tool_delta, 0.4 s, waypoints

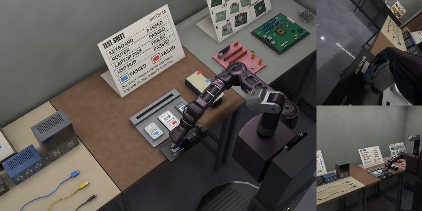R 58 1610 896, -3 100 -3, -78 -5 -62, 5, tips 14 27 91, 15 52 91, 6 36 62, -8 34 56, -18 33 50. Base. Camera 2430, -2 82 57, 100 2 0

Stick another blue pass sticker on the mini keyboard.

R500502500500500500501t500500500i499501500m500500500r500500499l499500499 B500500500
